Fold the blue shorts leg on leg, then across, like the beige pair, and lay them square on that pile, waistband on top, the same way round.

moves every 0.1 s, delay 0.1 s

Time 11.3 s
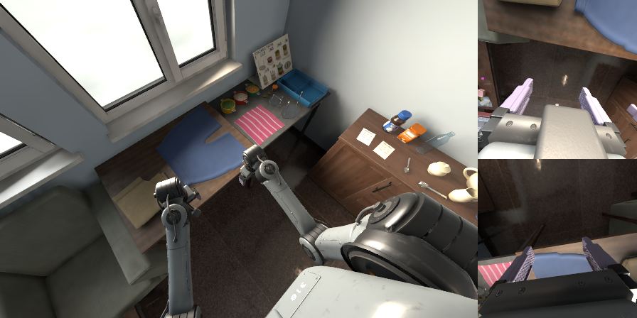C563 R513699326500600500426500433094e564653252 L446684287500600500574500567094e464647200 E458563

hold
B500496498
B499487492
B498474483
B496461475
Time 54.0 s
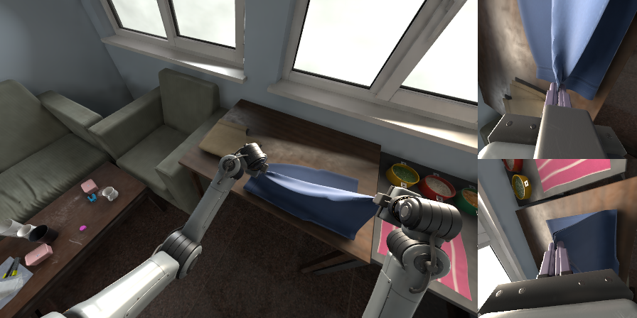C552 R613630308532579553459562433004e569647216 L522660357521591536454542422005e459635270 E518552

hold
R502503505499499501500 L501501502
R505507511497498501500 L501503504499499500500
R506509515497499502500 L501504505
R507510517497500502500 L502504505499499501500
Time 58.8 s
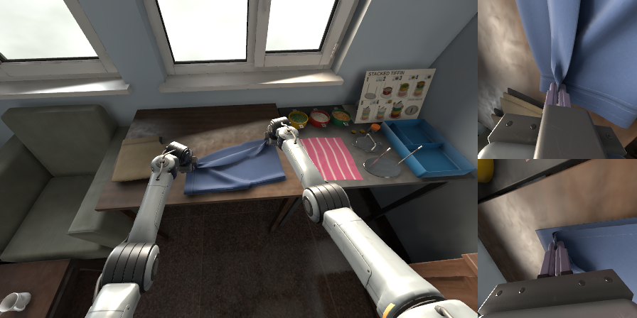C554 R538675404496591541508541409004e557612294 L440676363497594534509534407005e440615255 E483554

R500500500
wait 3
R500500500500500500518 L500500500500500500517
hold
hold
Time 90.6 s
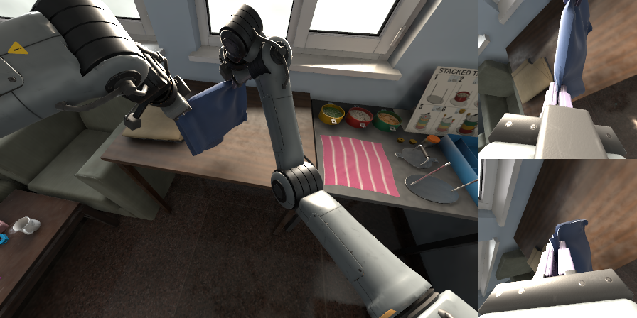C554 R494578381490581558556552436011e533592296 L460578350503577564556552436008e416523244 E482554

R490498496506508504500 L481498506506509504500e479508493
R489499495506508504500 L481498507506508504500
R489500495505508504500 L481499507506508504500
R489499496505508504500 L482499506506508503500
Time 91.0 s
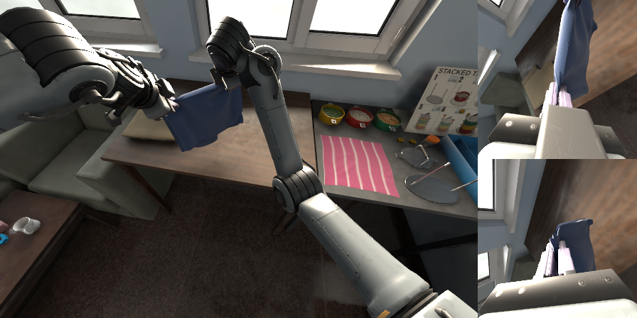C554 R490578379494576565544561434011e535596296 L451578353506571570544561434008e408525241 E482554

R489499497505508503500 L482499506505508503500
R489499496506507503500 L483499507505508503500
R490499496506507503500 L485499507506507503500
R491500496505507502500 L486500506505506502500
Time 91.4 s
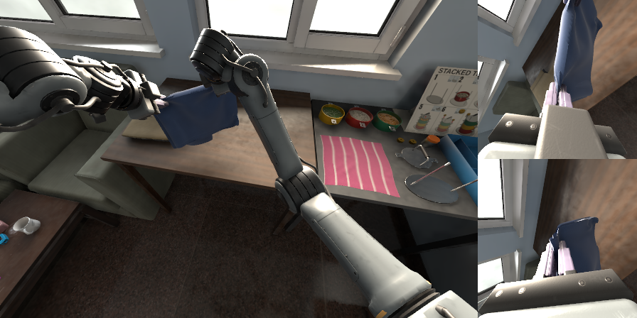C554 R485577377498570572533568435011e537597296 L443577356512566574533568434008e401529237 E482554

R491499496504506502500 L486499505505506502500
R491499497504506502500 L487498505505506502500
R494499498503504501500 L491499504504504502500
L496500502502502501500
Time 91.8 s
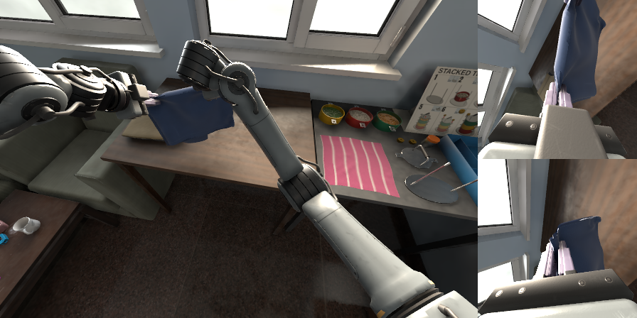C554 R481577376503565576524574437011e538596297 L437577358517561577524573437008e396532235 E482554

hold
hold
hold
hold
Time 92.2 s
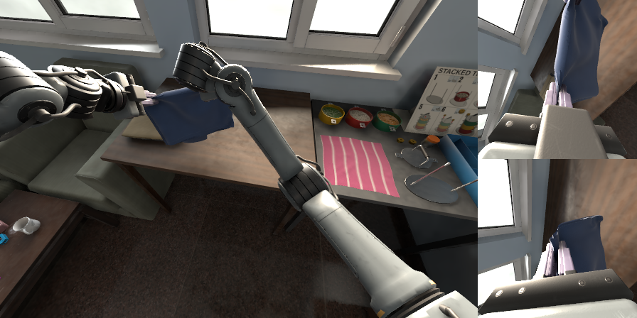C554 R480577375504564577523574437011e538596297 L436577359518560578523575437008e395532235 E482554

hold
hold
hold
hold
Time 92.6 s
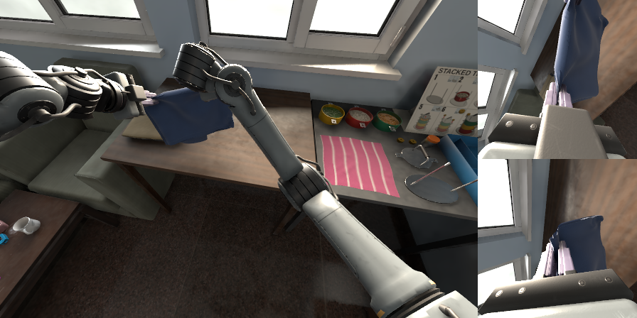C554 R480577375504564577523574437011e538596297 L436577359518560578523575437008e395532235 E482554

hold
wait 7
B500501500
B501505498
B503511495
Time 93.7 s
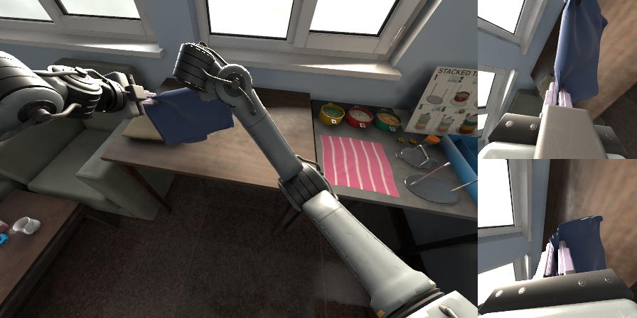C554 R480577375504564577523574437011e538596297 L436577359518560578523575437008e395532235 E482554

B506519492
B508526489
R498499501501501500500 B510532486
B512538483
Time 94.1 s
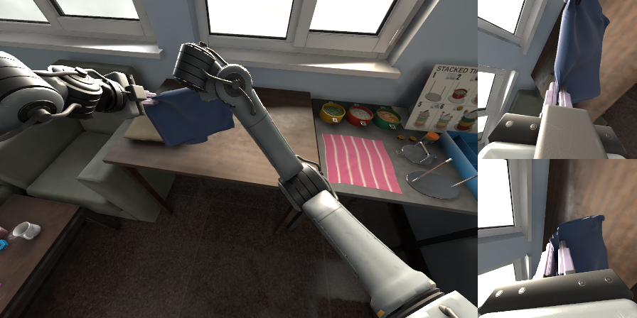C554 R480577375504564577523574437011e540596297 L436577359518560578523575437008e397532234 E482554

B513544480
B515549478
B516554476
B518558475
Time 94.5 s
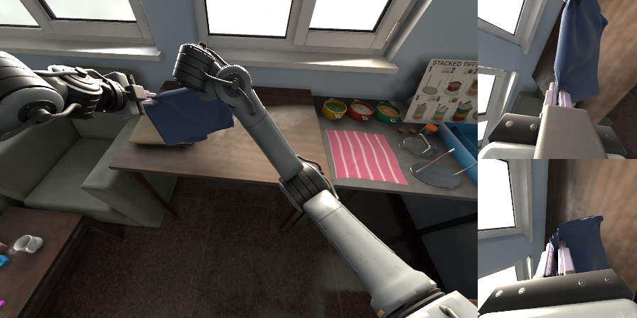C554 R480577375504563577523575437011e541596298 L436577359518560578523575437008e398532234 E482554

B519561473
R499500500500500500500 B520564472
B521566471
B521567470
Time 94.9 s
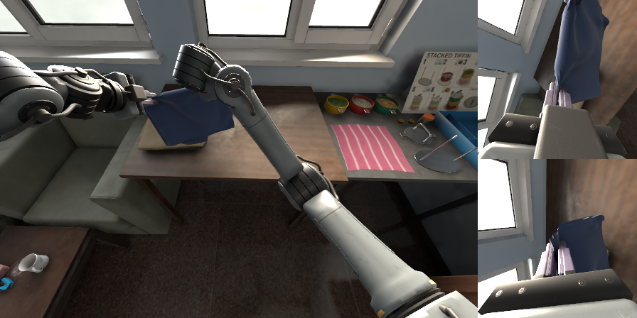C554 R480578375504564577523575437011e541596298 L436577359518560578523575437008e399532234 E482554

R500499501 B521568470
B521567471
B521566471
B520565471
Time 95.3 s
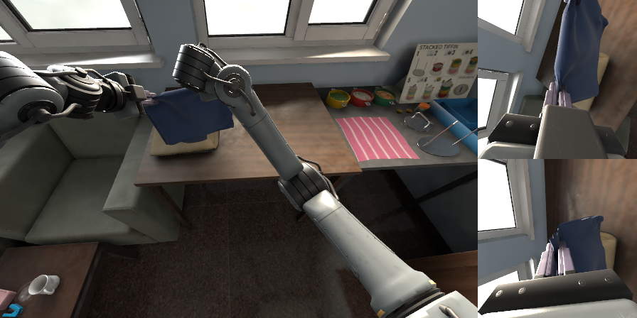C554 R480578375504564577523575437011e541596298 L436577359518560578523575437008e399532234 E482554

B519562472
B518559474
B517555476
B516550478
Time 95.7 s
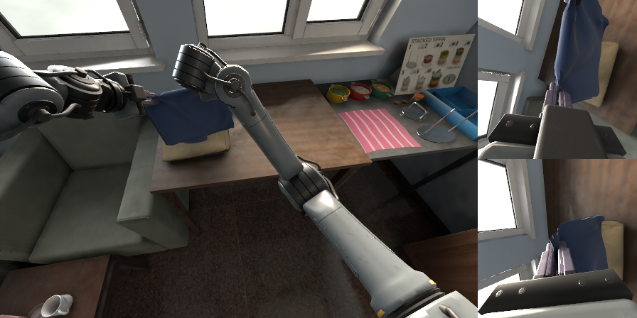C554 R480578375504564577523575437011e541596298 L436577359518560578523575437008e398532234 E482554

B514546480
B512540482
B510534485
B508528488
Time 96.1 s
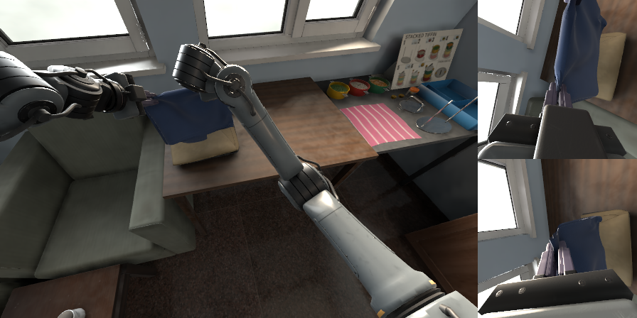C554 R480577375504564577523575437011e540596298 L436577359518560578523575437008e397532234 E482554

B506521491
B504514494
B502507497
hold
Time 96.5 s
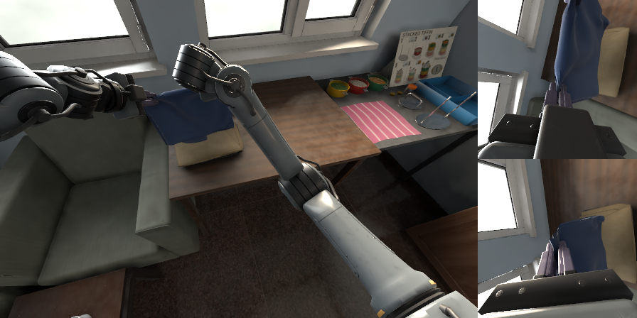C554 R480577375504564577523575437011e539596297 L436577359518560578523575437008e396532235 E482554

hold
hold
hold
hold
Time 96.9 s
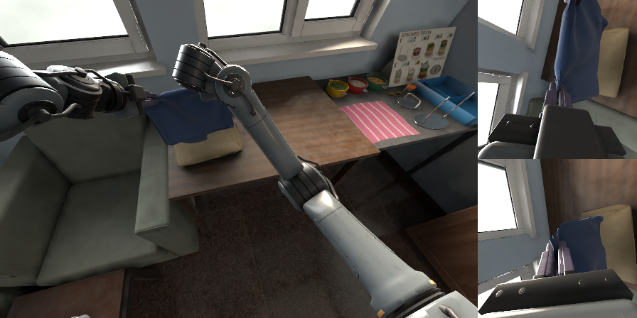C554 R480577375504564577523575437011e539596297 L436577359518560578523575437008e395532235 E482554

hold
hold
hold
hold
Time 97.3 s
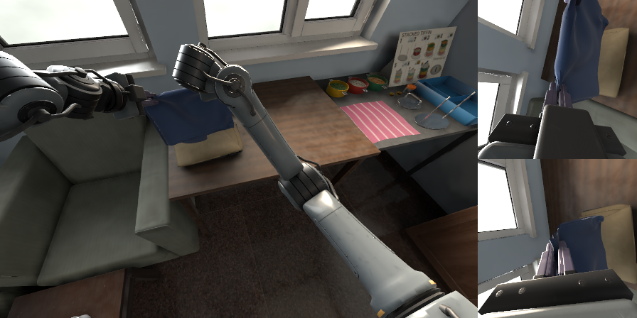C554 R480577375504564577523575437011e539596297 L436577359518560578523575437008e395532235 E482554

hold
hold
hold
hold
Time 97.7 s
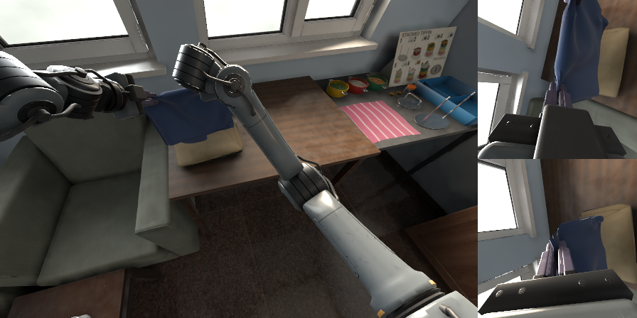C554 R480577375504564577523575437011e539596297 L436577359518560578523575437008e395532235 E482554

hold
hold
hold
hold
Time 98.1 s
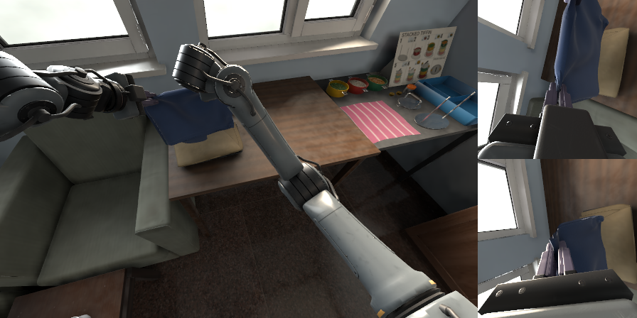C554 R480577375504564577523575437011e539596297 L436577359518560578523575437008e395532235 E482554

hold
R500500504501500500500 L499500504501500500500
R499500509502500501500 L499500509502500501500
R499500512503500501500 L499500512503500501500
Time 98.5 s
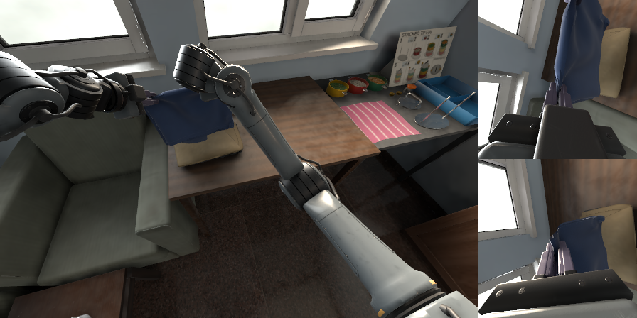C554 R480578376504563578523575438011e539596298 L436578360518559578523575438008e395533235 E482554

R499500514504500501500 L499499514503501501500
R498500515504500501500 L498500515504501501500
R498500515504500502500 L498500516504500502500
R498500516504500502500 L497500517505500502500
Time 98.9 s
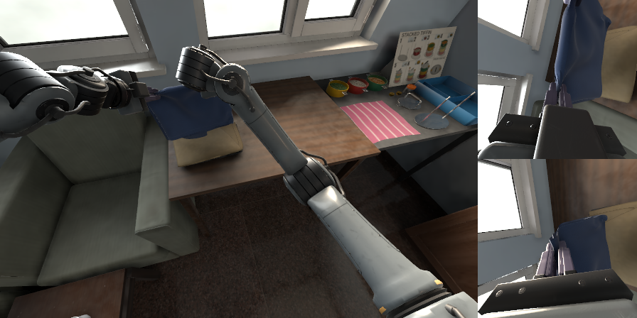C554 R479578383503559581521579442011e542593299 L435578366517556581521578442008e397535238 E482554

R498500518505500502500 L498500518505500502500
R498499519505500502500 L497501518505500502500
R498500519505501502500 L497499519505500502500
R497500519505501502500 L497501520505500502500
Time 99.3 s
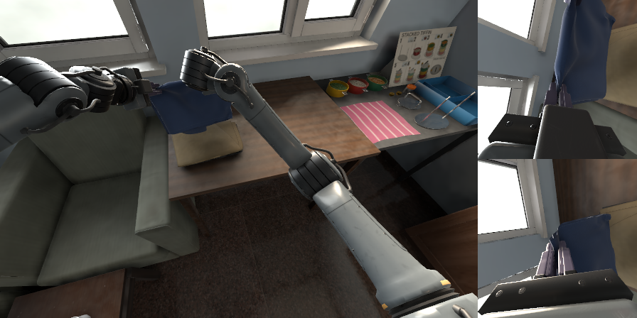C554 R478578390502553585519583447011e544589301 L434578374516551585519583447008e400538242 E482554

R498501520505500502500 L497500521506501502500e510505510
R498500520506500502500 L497500520506501502500e510506511
R498500520506500501500 L498499520506500502500
R498500520505500502500 L498500520505500502500
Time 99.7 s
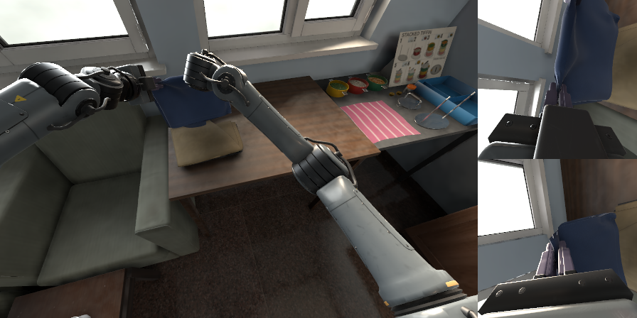C554 R477578399501546589516587454011e546584302 L433578383515544588516587454008e404541247 E482554

R497501520505500502500 L497500521505500502500
R497500520505500502500 L497500520506500502500
R498500519505500502500 L498501519506501502500
R498500518505500502500 L497500519505500502500
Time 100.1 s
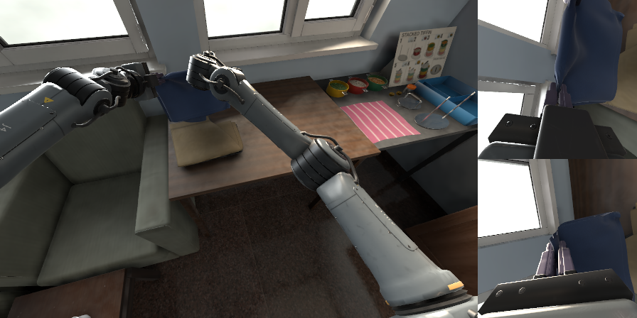C554 R476579408500540592513591460011e544580303 L432579392514538591513591460008e409546253 E482554

R498500518505501501500 L497500518505500501500
R498499517505501501500 L498500517505500501500
R497500516505500502500 L497499516505500502500
R497501515504500502500 L498499516504500502500
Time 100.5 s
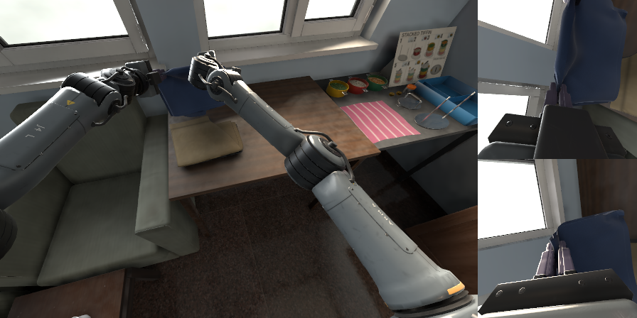C554 R475579416500533594511594467011e539576301 L431579400514532594511593466008e416552258 E482554

R499500513504500501500 L498501514504500501500
R499500511503500501500 L498500512504500501500
R499500510503500501500 L499500510503500501500
R499499506 L499499506
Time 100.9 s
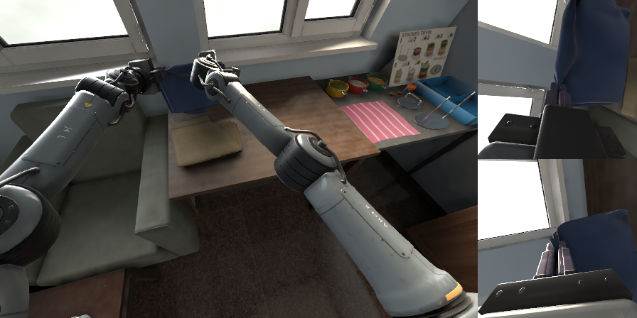C554 R474579421499529596509595472011e533573299 L430579405514528595509595471008e423558262 E482554

hold
hold
hold
L500499500501500500500
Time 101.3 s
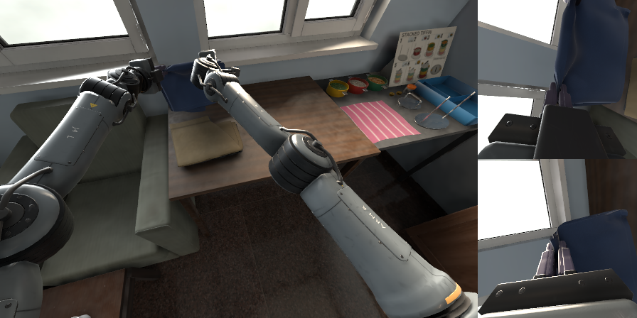C554 R474579422499528596509596473011e529571297 L430579406514527595509595472008e426560264 E482554

hold
hold
hold
hold
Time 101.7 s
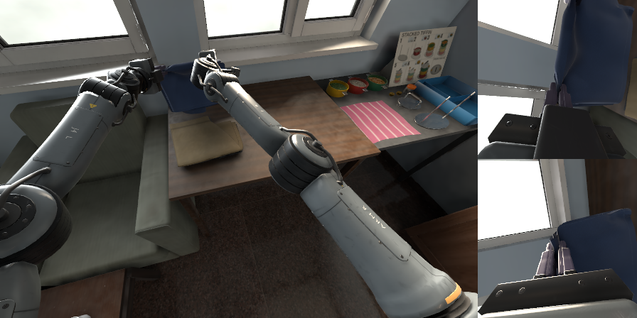C554 R474579422499528596509596473011e529571297 L430579406514527595509596472008e426560263 E482554

hold
hold
hold
L500500501
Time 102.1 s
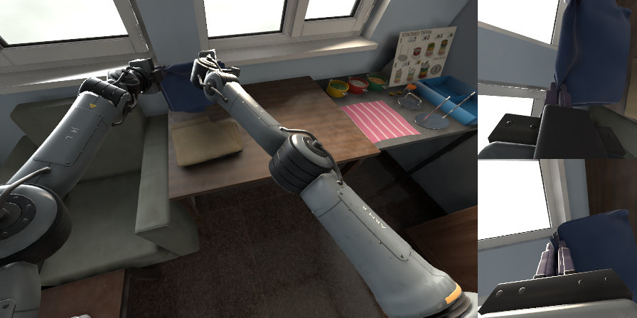C554 R474579422499528596509596473011e529571297 L430579406514527595509596472008e426560263 E482554

hold
hold
hold
hold
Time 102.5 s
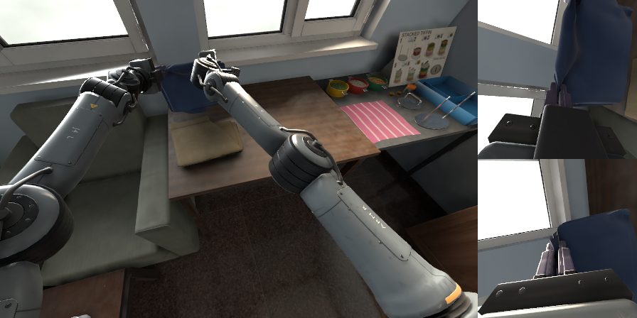C554 R474579422499528596509596473011e529571297 L430579406514527595509596472008e426560264 E482554

hold
hold
hold
hold
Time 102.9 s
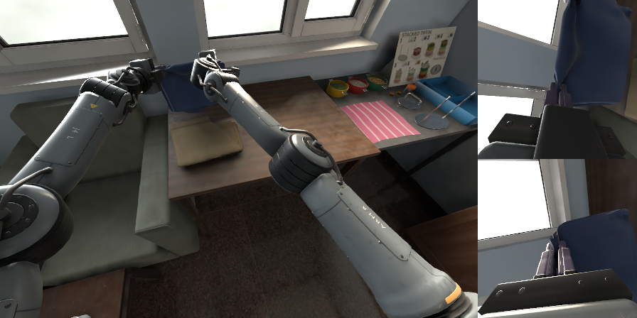C554 R474579422499528596509596473011e529571297 L430579406514527595509596472008e426560264 E482554

hold
hold
hold
hold
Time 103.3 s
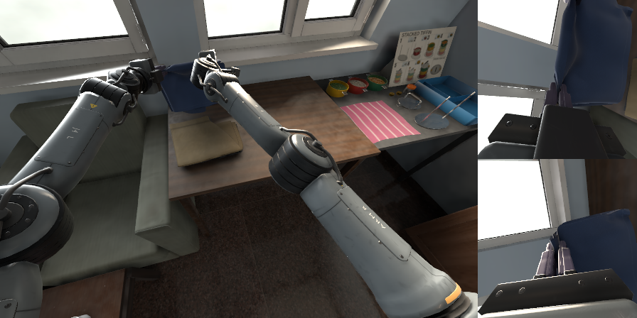C554 R474579422499528596509596473011e529571297 L430579406514527595509596472008e426560264 E482554

hold
hold
R500503500 L500502500
R501506500 L500506500501500500500
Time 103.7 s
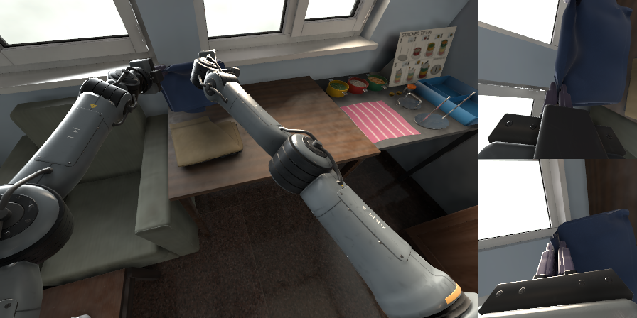C554 R474579422499528596509596473011e529571297 L430579406514527595509596472008e426560264 E482554

R501508499 L500508499
R502509498 L501509498
R502510498 L501509498
R502510497 L501510497
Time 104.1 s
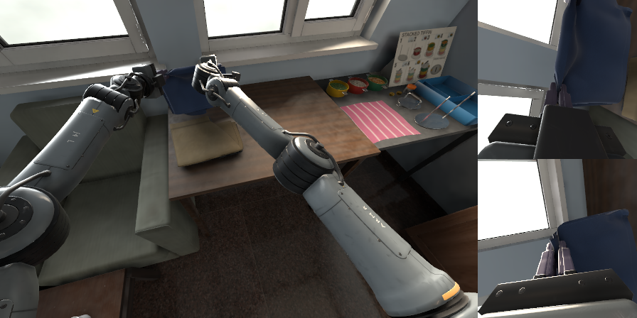C554 R475583421499528596509596473011e532575299 L430583406514526596509596473008e424561263 E482554

R503511494499500499500 L502511494500500500500
R503511491 L503511491499500500500
R504512490498500499500 L503511490498500500500
R504513490 L504512489498500499500e487493493
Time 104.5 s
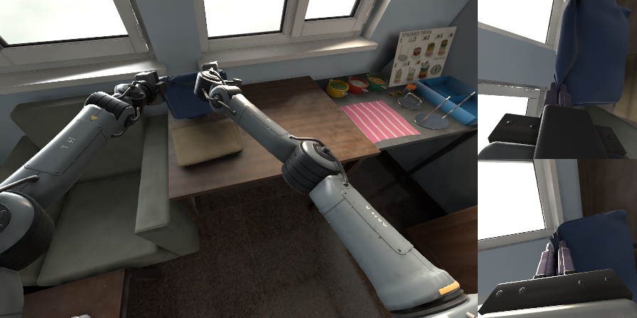C554 R476588418499529596510595471011e538580301 L432588403514527595509595471008e419561261 E482554

R503513490498500499500 L504513490498500499500
R504514489497501499500 L503514490498500499500
R504515489497501499500 L504515489498500499500
R504516490498500499500 L503516489498500499500
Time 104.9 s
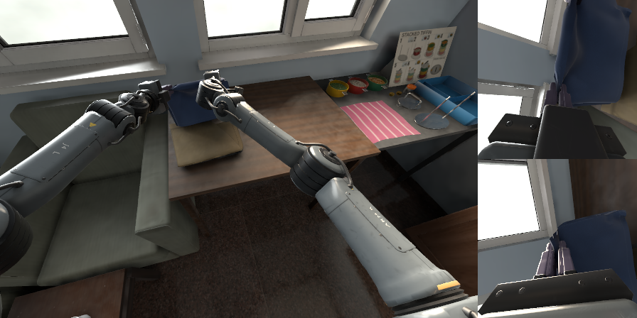C554 R478594413500533594511594467011e545585302 L433594398514530594511594468008e414559259 E482554

R504515489498500500500 L504515489497500499500
R504514489497500500500 L504515489
R504514489497500499500 L504513489498501500500
R504514489498500499500 L503514489497501499500
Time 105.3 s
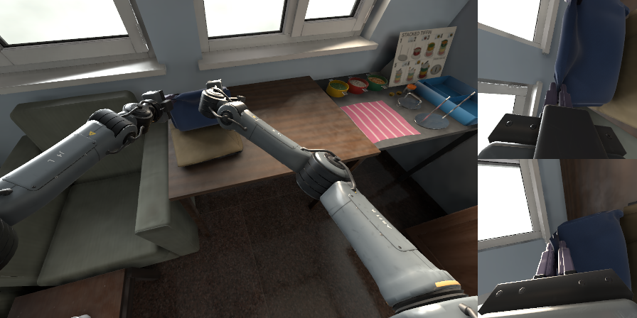C554 R479601408500536593512592464011e550591302 L435601393514534593512593465008e409559256 E482554

R504513489498500499500 L504513489498500499500
R504513490 L504513489498500500500e495497497
R504512490498500499500 L504512490498500500500
R504511490 L504510491
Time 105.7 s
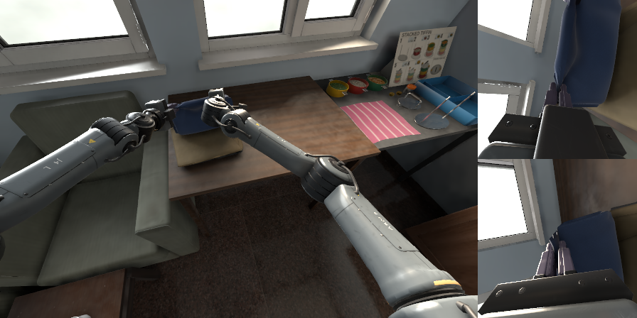C554 R481607403501539592513591461011e554595302 L437607388515537592513591461008e406559255 E482554

R503509491499500500500 L503510491499500499500
R503508491499500500500 L503509491499500499500
R503508492 L502508492499500500500
R503507494499500499500 L503506494499500500500
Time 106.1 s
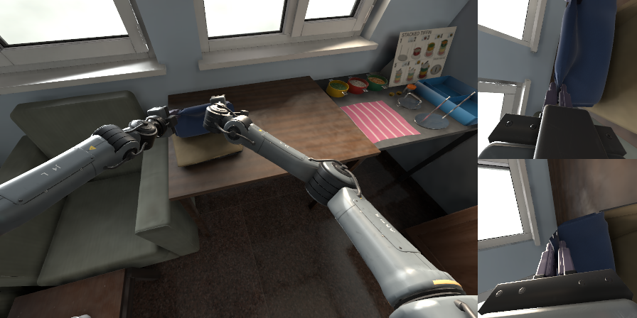C554 R483611399501541591514590460011e558599301 L438611384515538591514590460008e404559253 E482554

L502503497
L500501499
hold
hold
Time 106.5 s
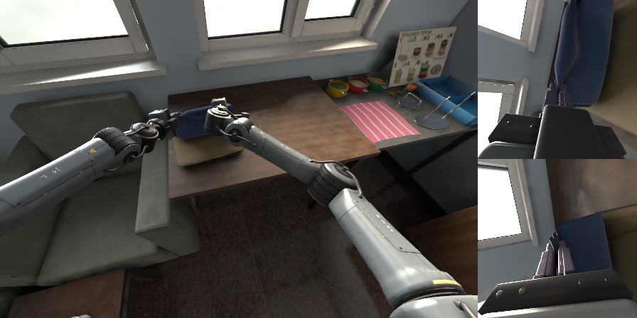C554 R483612398501541591514590459011e559600301 L439612383515539591514590459008e403560252 E482554

hold
R500500500
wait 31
R501503497 L501502497499501500500
R502506494499501500500 L503505493
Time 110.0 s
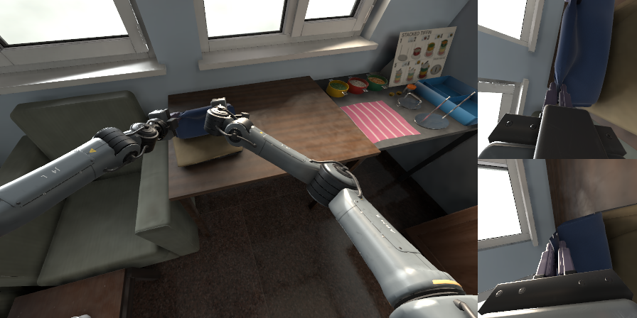C554 R483612398501541591514590459011e559600301 L439613382515539591514590459008e403560252 E482554

R503508491 L503507490499500500500
R503508490 L503509489
R504509490499500500500 L504510490499500499500
R505510489 L504511489
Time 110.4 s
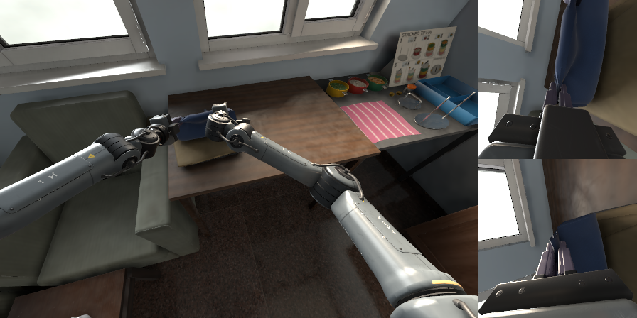C554 R484616394502542591514590458011e562602300 L440616378516540590514589458008e401560251 E482554

R504511488 L504511488499500500500
R504512487499500499500 L504511487499500500500e496499497
R505513487 L505512486
R505512486499500500500 L505512486499500499500
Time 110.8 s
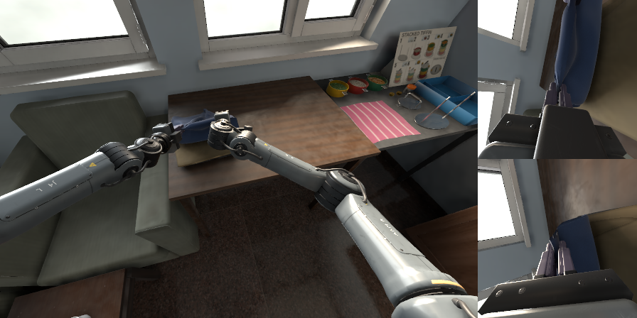C554 R486621388502544590515589456011e566605299 L442621373516542590515589456008e399560249 E482554

R505512486499500500500 L505512486498500499500
R505513486498500500500 L505512486498501500500
R505512487 L505512486
R505512487499500499500 L504512486499500499500
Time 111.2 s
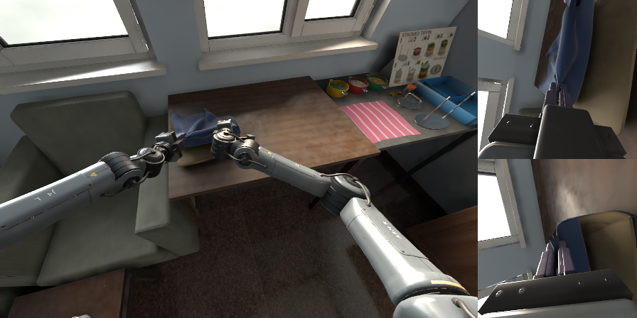C554 R489626382502546589515588455011e570609297 L444626367517544589515588454008e396562247 E482554

R504512487498500499500 L505513486498500499500
R504511487 L505512487e498499498
R504511489499501499500 L504511489499500500500
R504511490499501499500 L504509490499500499500
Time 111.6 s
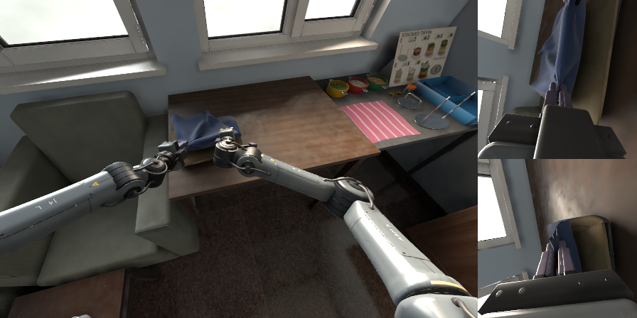C554 R491632376502547588515587453011e574611296 L446632361517545588516587453008e394563246 E482554

R503509491499500500500 L502509491
R503508492499500500500 L503508491499500500500
R503507493 L503507493498500500500
R502505494499500500500 L502506495
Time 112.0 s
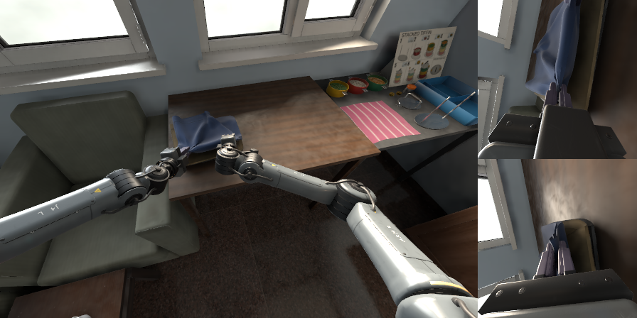C554 R492636373503548587516586452011e576613295 L448635357517546587516586451008e393564245 E482554

R501503497 L501503497
hold
hold
hold
R499500500501499499500 L500501498
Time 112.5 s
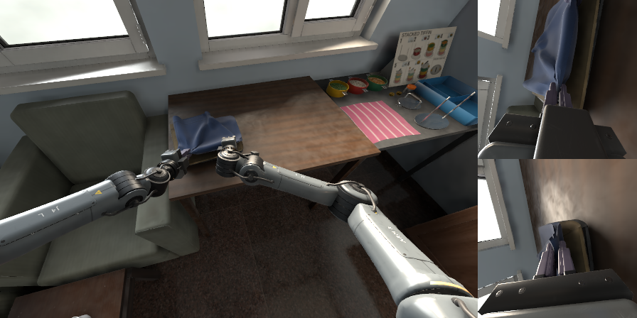C554 R492637371503549587516586451011e577613294 L448636356517547587517585451008e393565245 E482554

R499500498 L500501497501500500500
R499500497 L499501496
R499501496501500500500 L499501496501500501500
L499501497
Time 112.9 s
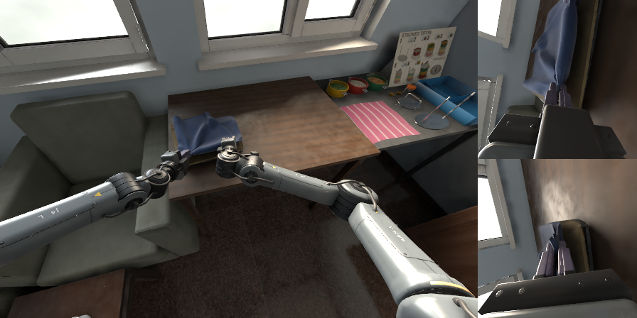C554 R492637371502548588517586452011e577613295 L448637355517546587517586452008e392565244 E482554

R499500498 L499501497e497505498
hold
hold
hold
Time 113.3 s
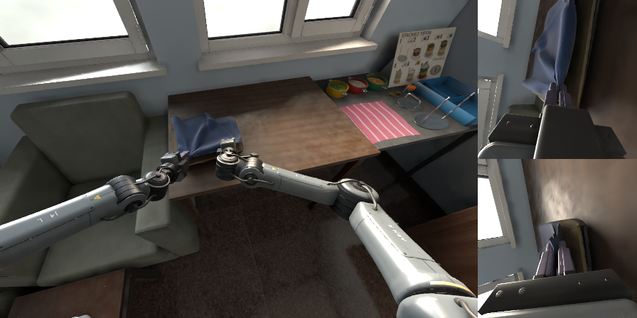C554 R492637370502547588517587453011e577612295 L448638354516546588516586452008e391567244 E482554

hold
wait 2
Re501495503
hold
Re499491506
